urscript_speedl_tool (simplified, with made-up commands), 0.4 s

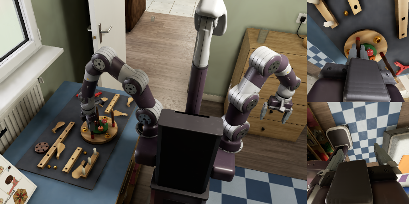R 632 856 918, 0 100 0, 98 0 -21, 94. L -289 1044 993, 0 100 -1, -60 1 80, 13. Base. Camera 1166, 3 65 76, 100 -5 0

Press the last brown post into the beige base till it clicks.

right: speedl(in_tool([-0.001, 0.001, 0.000, 0.00, 0.00, 0.00]), a=5)
right: rq_move(0)
left: speedl(in_tool([-0.002, -0.002, 0.022, 0.00, 0.00, 0.00]), a=5)
left: rq_move(255)
set_base([0.000, 0.000, 0.000])
